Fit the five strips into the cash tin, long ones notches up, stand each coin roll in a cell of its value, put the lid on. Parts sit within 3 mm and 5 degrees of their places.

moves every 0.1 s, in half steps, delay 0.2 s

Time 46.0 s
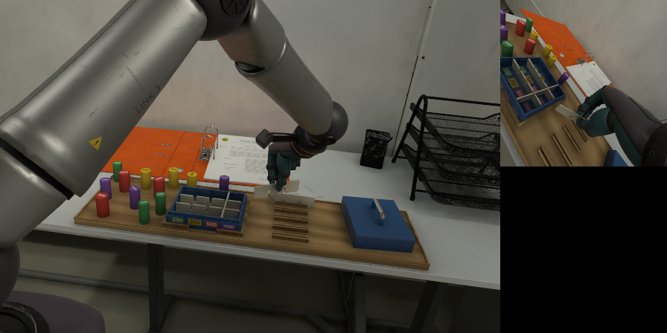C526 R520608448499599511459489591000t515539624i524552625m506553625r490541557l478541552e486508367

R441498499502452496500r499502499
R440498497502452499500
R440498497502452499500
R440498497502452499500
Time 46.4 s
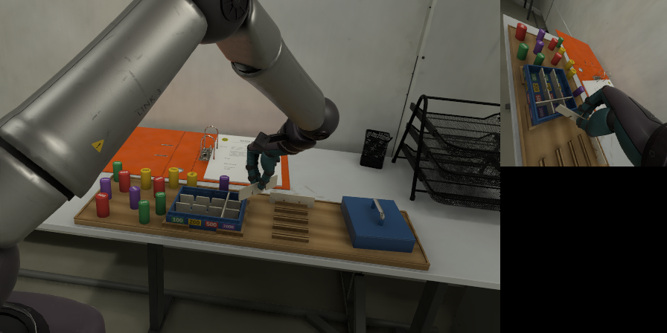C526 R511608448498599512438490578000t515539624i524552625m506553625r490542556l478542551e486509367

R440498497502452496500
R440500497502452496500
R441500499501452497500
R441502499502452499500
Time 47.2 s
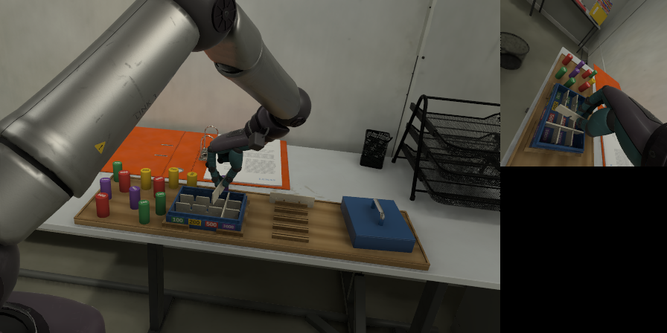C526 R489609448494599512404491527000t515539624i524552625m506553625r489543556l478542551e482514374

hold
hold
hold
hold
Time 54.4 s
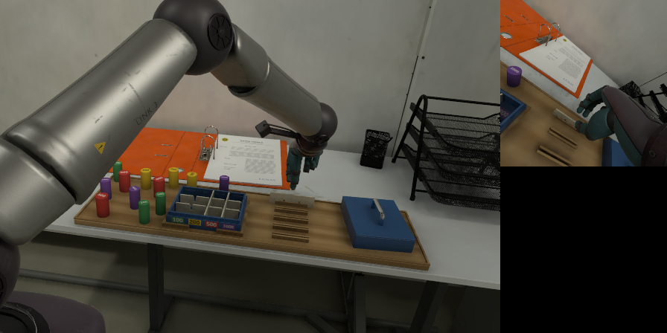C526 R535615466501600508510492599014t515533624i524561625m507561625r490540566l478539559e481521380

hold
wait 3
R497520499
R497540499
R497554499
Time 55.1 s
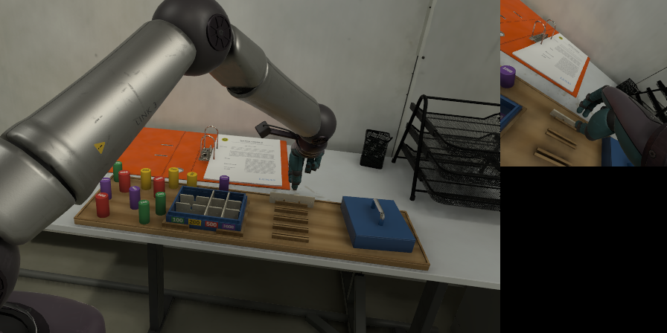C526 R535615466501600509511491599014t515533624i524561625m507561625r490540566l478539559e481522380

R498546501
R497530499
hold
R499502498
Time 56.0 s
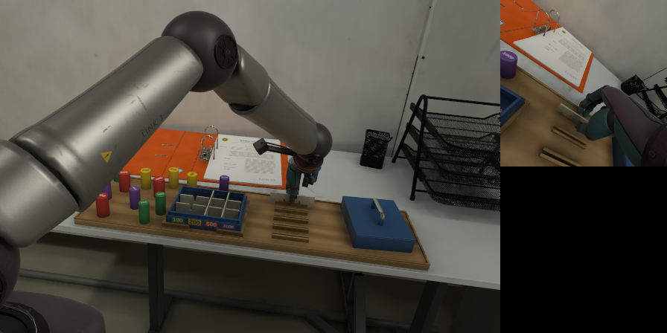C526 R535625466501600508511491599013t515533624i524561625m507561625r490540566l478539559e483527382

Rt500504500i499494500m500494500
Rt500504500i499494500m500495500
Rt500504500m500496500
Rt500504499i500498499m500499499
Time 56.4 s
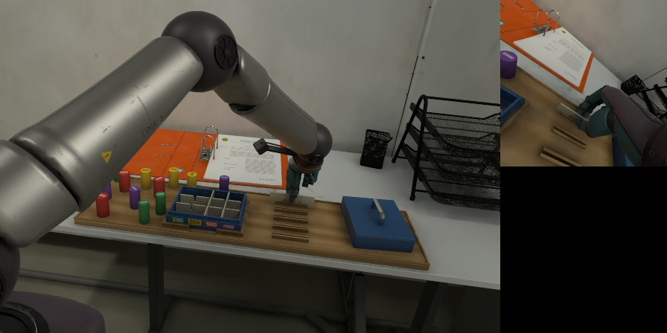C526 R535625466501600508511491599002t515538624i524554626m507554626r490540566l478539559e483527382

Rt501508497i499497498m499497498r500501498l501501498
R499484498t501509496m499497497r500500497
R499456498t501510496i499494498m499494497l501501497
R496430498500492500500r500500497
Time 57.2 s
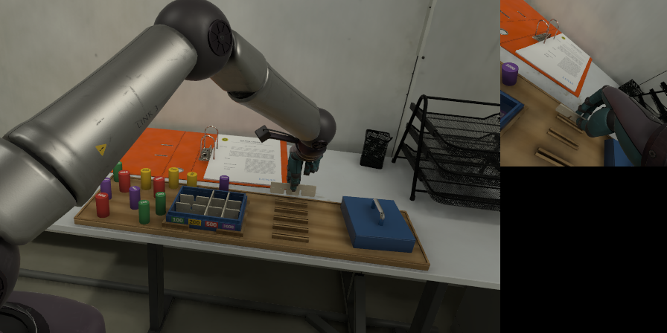C526 R534614466501600509504491600000t515539624i524552626m506552625r490540561l479540556e482521379

R435478479501450497500
R428490478501452497500r500501497l500501498
R430496477502452499500
R429498476502452499500
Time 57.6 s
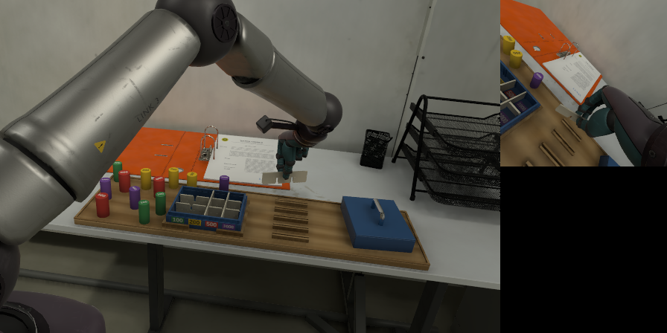C526 R525608464500599510475490596000t515539624i524552626m506553625r490540558l478541553e482516376

R429498476502452499500r500501499l500501498
R427498477502452499500e500492493
R428498478503450498500
R430498477503450498500r499502499
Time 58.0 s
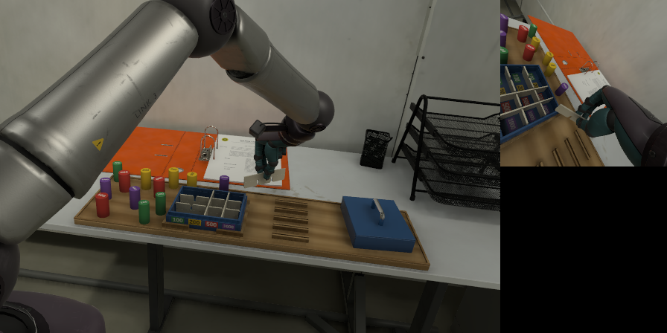C526 R513608460498599511449490585000t515539624i524552626m506553625r490541557l478542551e482514375

R430498477502452496500
R427498477501452497500
R427498477501452497500
R427498477502452499500
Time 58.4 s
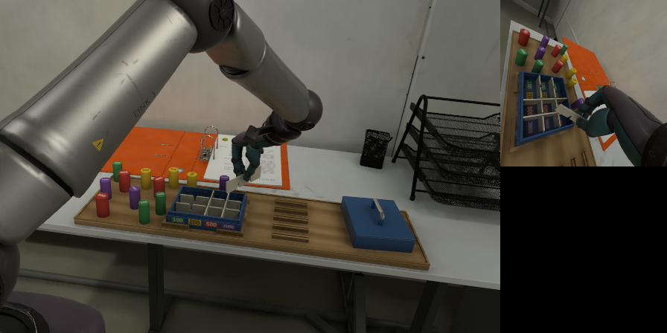C526 R502608457497599512429489569000t515539624i524552626m506553625r490543556l478542550e481513374

R430498477502452499500
R428500478502452499500e486498508
R428502478501452497500e485500509
R435510479501452497500
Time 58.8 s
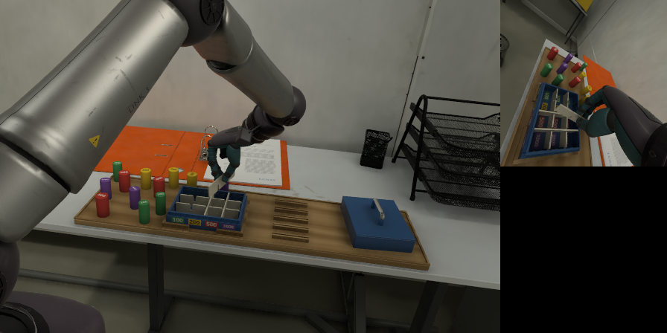C526 R488608453495599512410490543000t515539624i524552626m506553625r490543556l478542550e477512376

R446520481502456499500
R462524488502466499500
R480516494500480500500
hold
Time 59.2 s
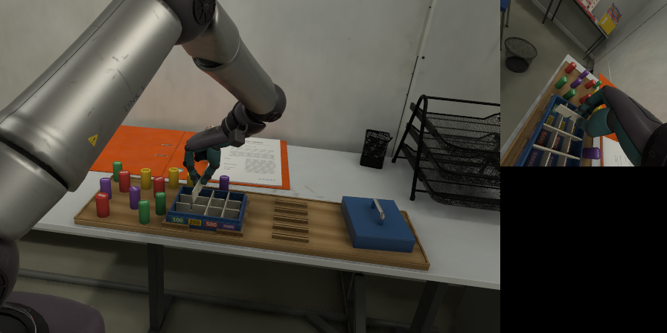C526 R478610449493599511402491517000t515539624i524552626m506553625r490543556l478542550e475513378

hold
hold
hold
hold
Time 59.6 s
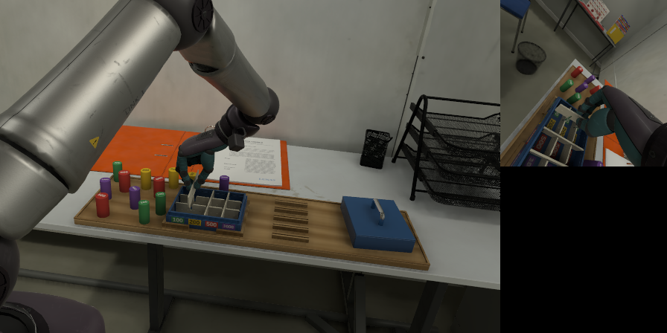C526 R476612449492599511401491511000t515539624i524552626m506553625r490543556l478542550e475514379

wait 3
R499500498
R499504503501502502500
R499508506502502503500
R499510506503502505500
R499510503502502503500
R498510501
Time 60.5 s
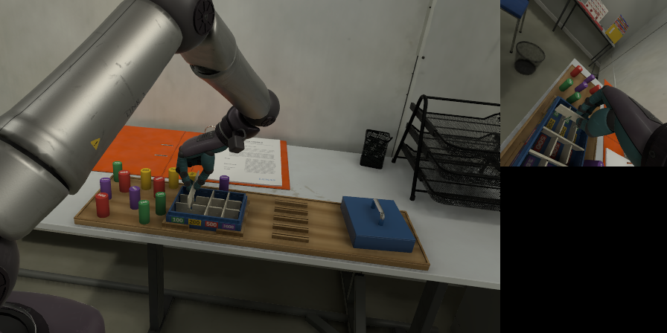C526 R476613450491599511401490512000t515539624i524552626m506553625r490543556l478542550e476515379

R499512498
R499512498
R499510498
R499510498
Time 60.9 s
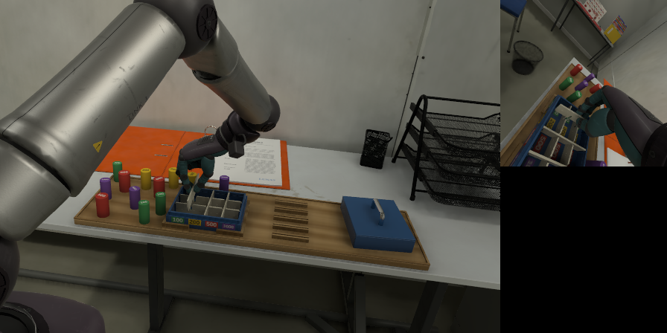C526 R476615450490599512401489512000t515539624i524552626m506553625r490543556l478542550e476517380

R500510496
R500510496497500499500
R499508498491500501500
R498506501487500501500
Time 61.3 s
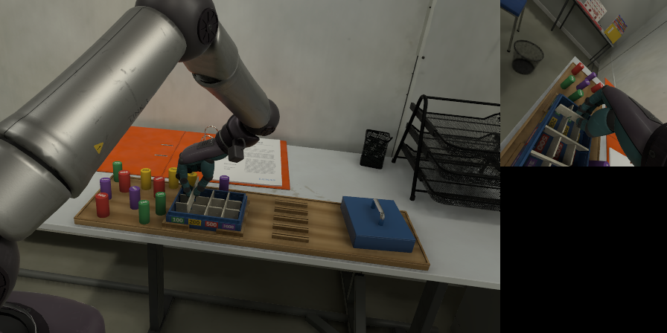C526 R476617450490599512401489512000t515539624i524552626m506553625r490543556l478542550e476518380

R500508500487500501500
R500508500489500502500
R500510500
R500512500494500501500
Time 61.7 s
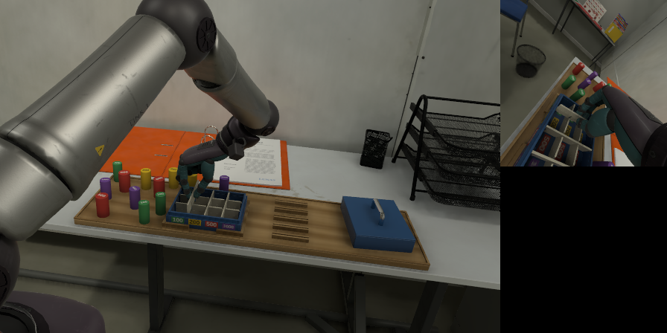C526 R476618450490599504401489513000t515539624i524552626m506552625r490543556l478542550e476521383

R500514500
R500514500
R499512498
R499512498
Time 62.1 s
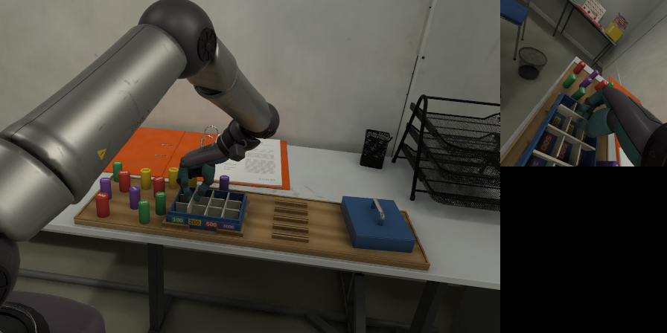C526 R476621451489599502402489513000t515538624i524552626m506552625r490543556l478542550e476524384

R499512498
R499512498
R499508498t502510498i498494498
hold
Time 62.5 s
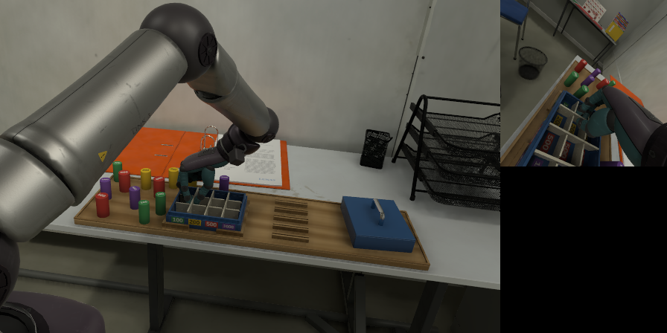C526 R476623451489599502402489513000t515538624i524552626m506552625r490543556l478542550e476526385

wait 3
Rt501504499i499497499m500498499
Rt500499500i500501500m500501500
Rt500497500i500502500m500502500
Rt500496500i500505500m500504500
Rt500489499i501513500m500512499r500498502l500499502
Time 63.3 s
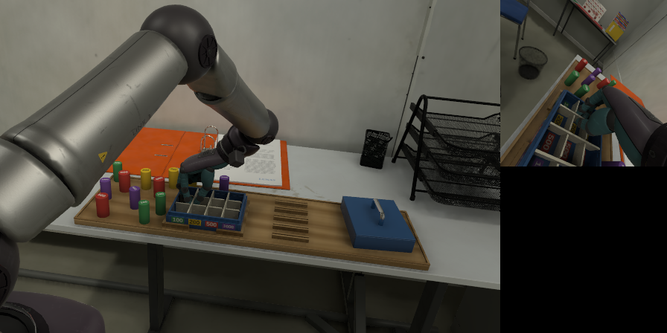C526 R476624451489599502402489513001t515537625i524553626m507554626r490543556l478542550e476526385

Rt500485499i500516500m500517500r500499504l500499503
Rt500489500i500514500r500498507l501498506
Rt500494500l501499503
Rm500507501r500500504
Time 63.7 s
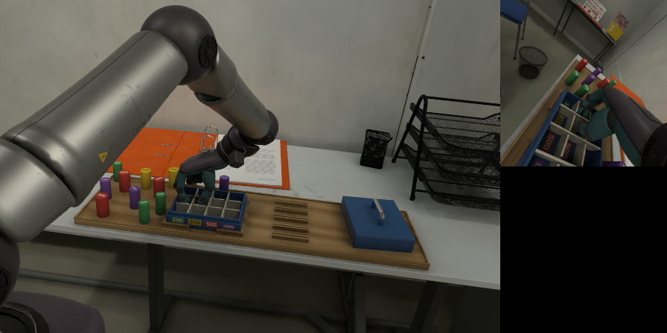C526 R476624451489599502402489513025t515525624i524566626m507565624r490542558l478541553e476526385

Rm500506501r500500502l501499503
Rm500506501r500500502
Rr500500502
R497482499500502500500t500498500r500500502l500500502
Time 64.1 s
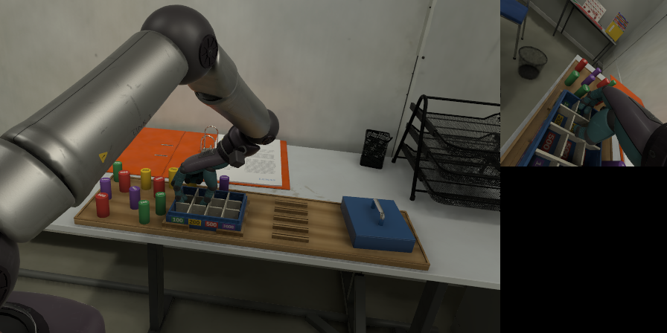C526 R476624451489599502402489513032t515524624i524571626m506569625r490541564l479539557e476526385

R497452499499506498500m500506501r500499501e498468485
R478428502501516497500
R454418505500528496500m500499500
R420436511497538495500m500497499
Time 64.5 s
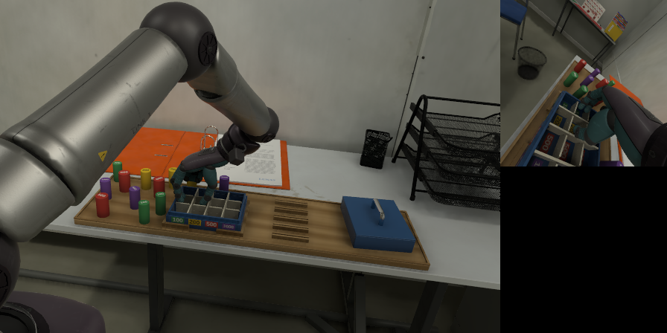C526 R476621451489599502402489515036t515522624i524571626m506574626r490541566l479539559e476524384

R397462516496544493500t500501500
R383484520497546495500m500498500
R378494519497546495500e430448485
R376498520497546495500e431456486
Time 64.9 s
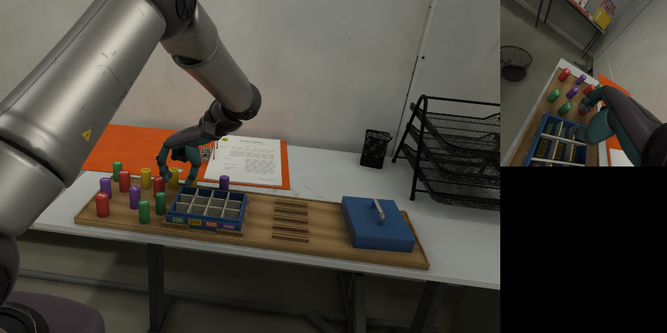C526 R462610453493600502407493537035t515522624i524571626m506572625r490540566l479539559e465508379

R376498520497546495500e427464488
R380498519499544494500e422470491
R387500518499542494500e422478491
R404504516499536494500
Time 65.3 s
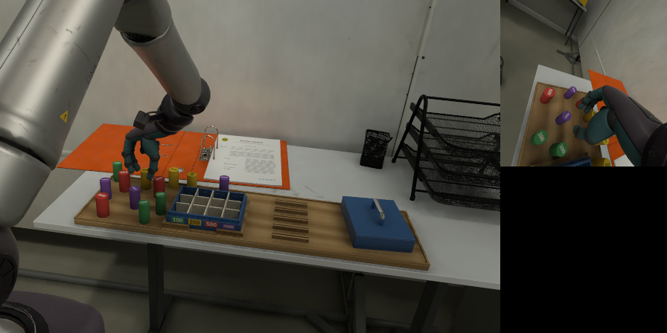C526 R441610457497600501421497561034t515523624i524571626m506572625r490540566l479539559e452501377

R423510512498530497500
R451512509499522498500
R476508503
hold
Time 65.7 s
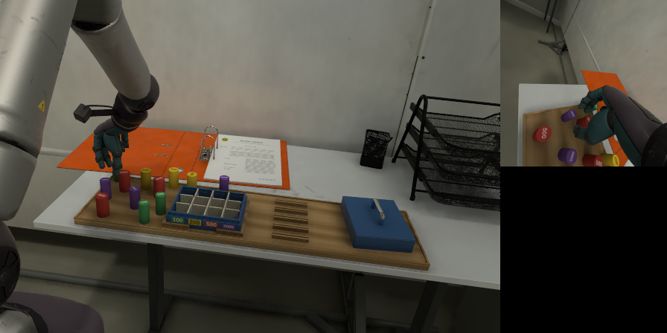C526 R426610460500600500434500575034t515523624i524571626m506572625r490540566l479539559e443499376

hold
hold
hold
hold
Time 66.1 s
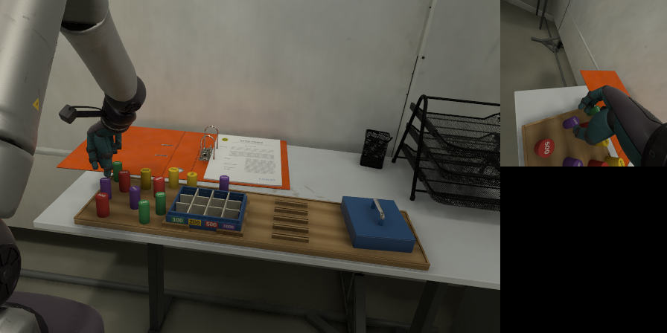C526 R423612460500600500438500578034t515523624i524571626m506572625r490540566l479539559e440500377

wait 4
R503518498
R506536499
R506546499
R503542498
R501528497
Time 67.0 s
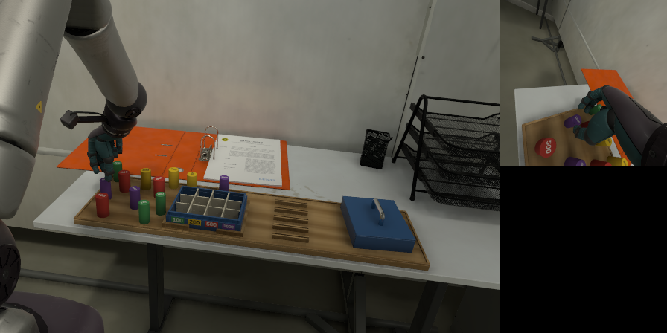C526 R424616461500600500438500578034t515523624i524571626m506572625r490540566l479539559e442502379

R501512497
hold
hold
Rt500504500i499493499m500495500
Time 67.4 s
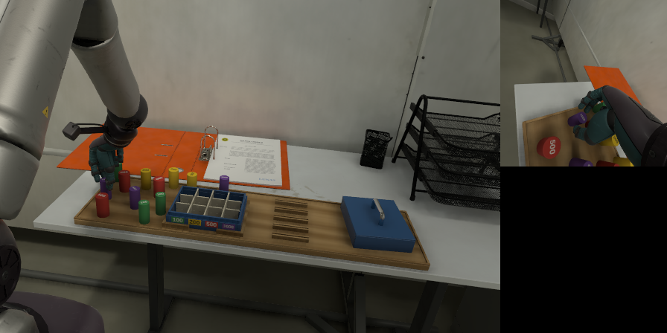C526 R424620460500600500438500578034t515523624i524571626m506572625r490540566l479539559e443504380

hold
Rt500504500i500494500m500495500
Rt500504500i500496500m500495500
Ri500496500m500495500
Rt500504500i500495500m500495500
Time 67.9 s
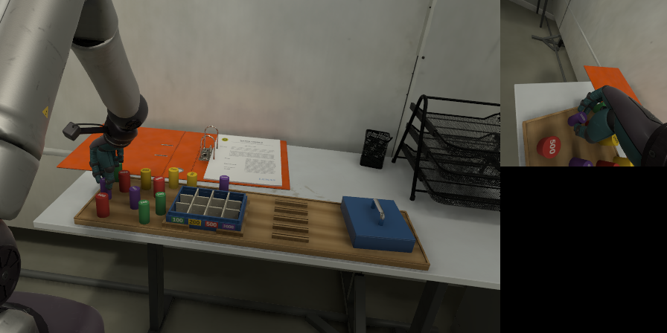C526 R424620460500600500438500578023t515527624i524564626m506566625r490540566l479539559e443504380

Rt500499500i500499500m500495500
Rt500502499i500499499m500499499
Rt500507498i499497498m500497498r500500499l500500499
Rt501511498i499496499r500500497l501500497
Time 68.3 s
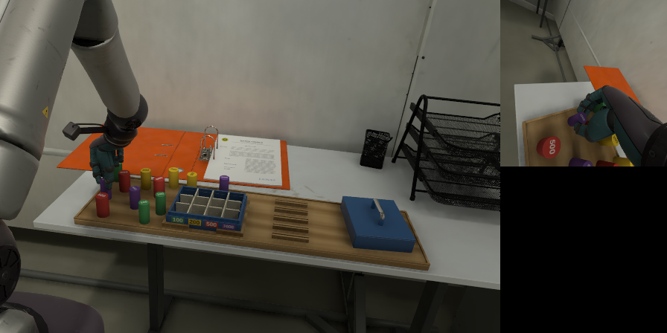C526 R424620460500600500438500578020t515527624i524562625m506561626r490540566l479539559e443504380

R502494499m500496498
R502468499r500500497l501501497
R505438497t500508498i499495499r500500497l501500497e489468474
R523412491l500500498e494454459
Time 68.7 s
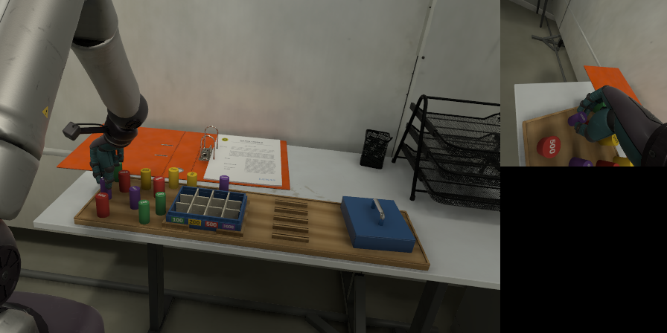C526 R424619460500600500438500579018t515530624i524562626m507562625r490540563l479539556e443503380

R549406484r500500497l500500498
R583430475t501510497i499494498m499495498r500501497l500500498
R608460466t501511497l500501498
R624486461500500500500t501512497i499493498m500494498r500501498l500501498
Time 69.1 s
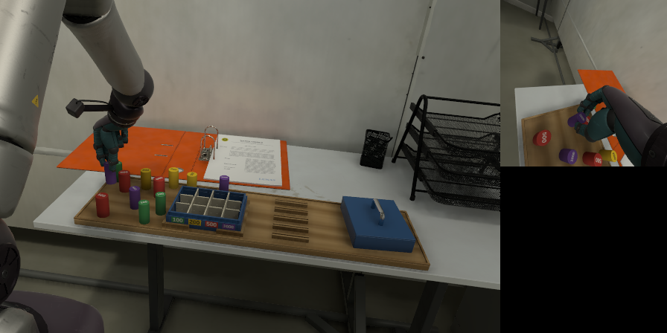C526 R429606459500600501438500578018t515529624i524562626m507562625r490540560l479540554e442497374

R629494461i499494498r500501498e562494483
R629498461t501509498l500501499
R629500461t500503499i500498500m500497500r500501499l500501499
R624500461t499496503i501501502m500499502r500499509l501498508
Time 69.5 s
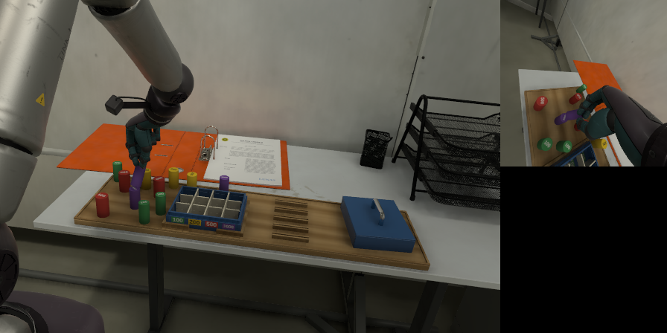C526 R452603452500600501438499579001t516540622i523556624m506556623r490541557l478541552e453493369

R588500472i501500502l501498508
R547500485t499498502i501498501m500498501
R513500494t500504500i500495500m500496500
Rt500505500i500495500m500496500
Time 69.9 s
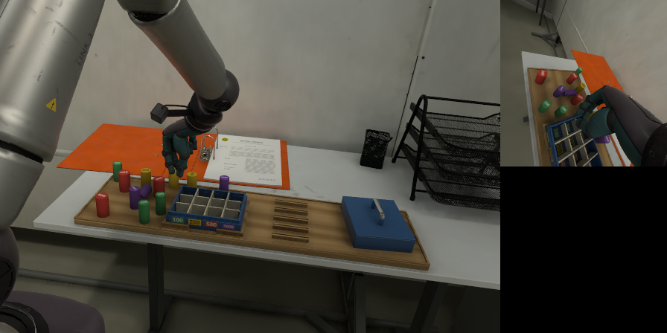C526 R469603447500600501438499579004t515537624i524556626m506555625r490540565l479539559e459494368

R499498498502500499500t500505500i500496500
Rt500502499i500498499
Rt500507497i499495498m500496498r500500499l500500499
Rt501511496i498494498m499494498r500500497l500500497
